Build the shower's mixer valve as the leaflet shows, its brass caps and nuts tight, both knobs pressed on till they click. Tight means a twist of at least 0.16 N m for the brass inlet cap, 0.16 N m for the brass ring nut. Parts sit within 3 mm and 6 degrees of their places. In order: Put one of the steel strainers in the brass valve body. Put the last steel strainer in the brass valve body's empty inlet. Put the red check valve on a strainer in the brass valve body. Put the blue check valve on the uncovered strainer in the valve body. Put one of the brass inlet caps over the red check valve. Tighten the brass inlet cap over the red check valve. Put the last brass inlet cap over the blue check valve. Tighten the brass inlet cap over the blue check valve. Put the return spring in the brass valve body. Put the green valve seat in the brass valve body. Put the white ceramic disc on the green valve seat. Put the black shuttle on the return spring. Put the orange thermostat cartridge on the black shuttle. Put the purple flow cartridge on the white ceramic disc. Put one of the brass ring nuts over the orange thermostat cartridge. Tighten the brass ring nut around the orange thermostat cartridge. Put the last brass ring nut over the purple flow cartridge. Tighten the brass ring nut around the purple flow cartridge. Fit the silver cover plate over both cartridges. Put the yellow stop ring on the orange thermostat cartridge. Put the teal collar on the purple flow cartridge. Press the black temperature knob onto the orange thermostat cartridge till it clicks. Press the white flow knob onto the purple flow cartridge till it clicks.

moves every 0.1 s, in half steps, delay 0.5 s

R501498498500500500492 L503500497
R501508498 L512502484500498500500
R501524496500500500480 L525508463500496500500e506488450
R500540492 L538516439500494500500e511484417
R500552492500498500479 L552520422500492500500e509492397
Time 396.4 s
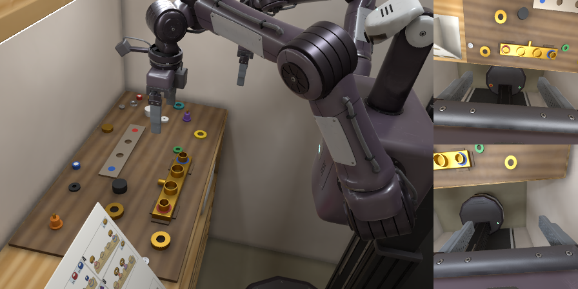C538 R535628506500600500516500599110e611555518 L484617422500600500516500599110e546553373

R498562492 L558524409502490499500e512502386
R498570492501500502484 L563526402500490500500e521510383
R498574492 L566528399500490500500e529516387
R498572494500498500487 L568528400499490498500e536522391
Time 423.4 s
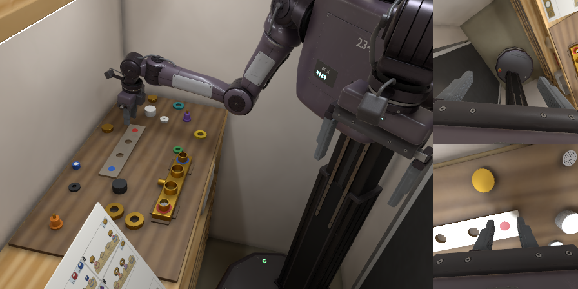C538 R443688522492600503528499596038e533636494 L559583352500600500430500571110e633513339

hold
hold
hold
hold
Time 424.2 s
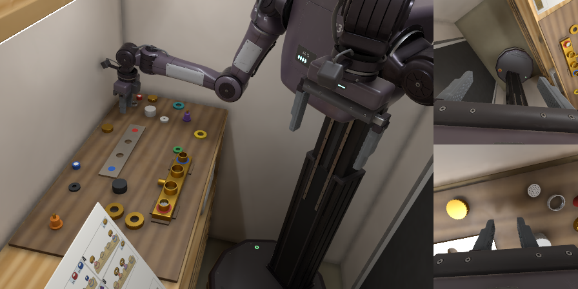C538 R438688534492600503528499596038e528636507 L554584363500600500430500571110e628514352

R504496497
R499494506500498502500
R493486519503496508500
R483490539501492506500
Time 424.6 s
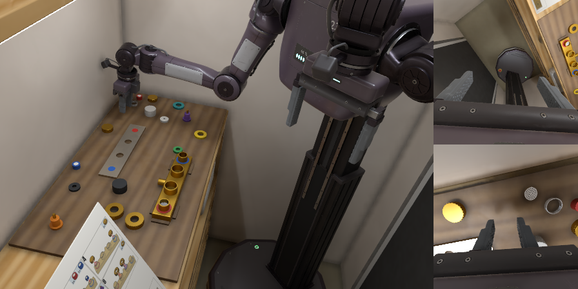C538 R437688536492600503528500596038e528636507 L553583365500600499430501571110e628514352

R478506560498486498500
R477516562497484494500
R483522547499488496500
R490518526
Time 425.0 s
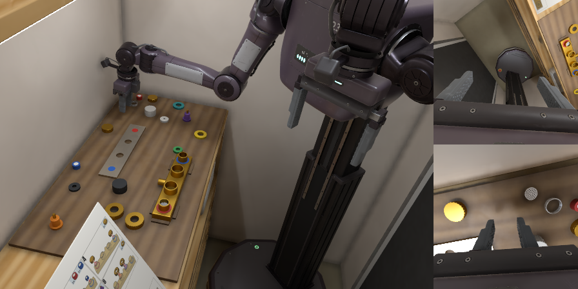C538 R436687537489599504527499596038e528636508 L554584365500600499430500571110e628514352

R499506508500498500500
hold
hold
hold
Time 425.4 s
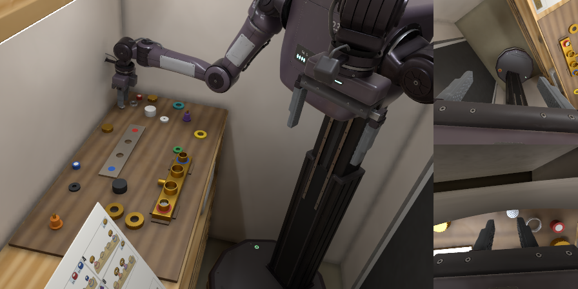C538 R431690549492600501517500599038e519631514 L553583365500600499430501571110e628514352

hold
hold
hold
hold
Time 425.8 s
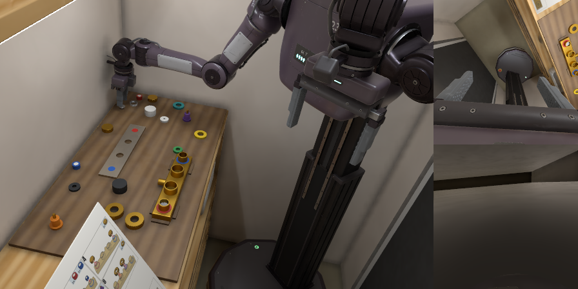C538 R431691550492600501516500599038e519631515 L554583365500600499430500571110e628514352

hold
R502506502
R501514504
R500518502
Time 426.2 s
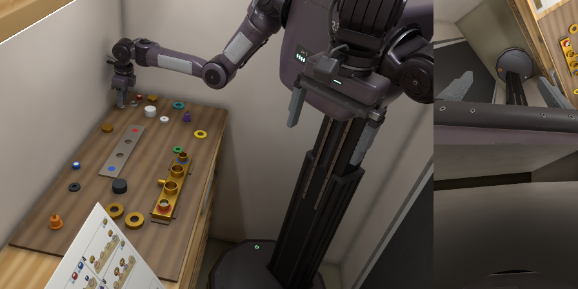C538 R431691550492600501516500599038e519631515 L553583365500600499430501571110e628514352

R500516500
R502512500
R504506499500500500481
R504502499
hold
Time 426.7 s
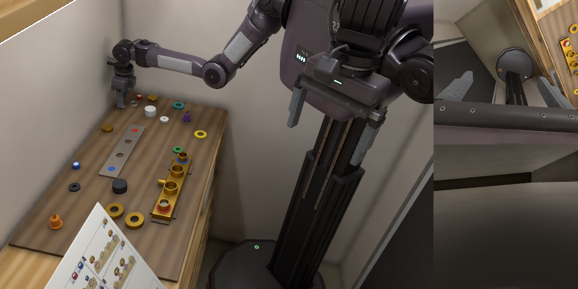C538 R431694551492600501516500599038e518630516 L554583365500600499430501571110e628514352

hold
hold
hold
R504496497500502500494
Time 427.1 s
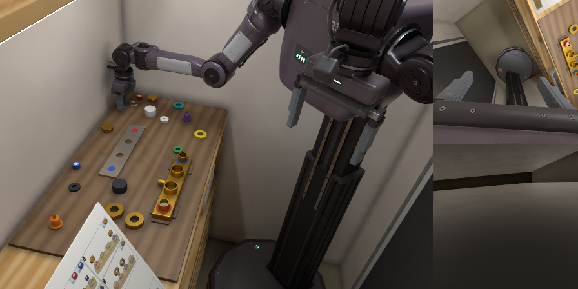C538 R431697550492600501516500599038e518630516 L554583365500600499430501571110e628514352

R514484486502504502500
R530472467503508504500
R552470440501516506500
R569474419501522510500
R576480410501528510500
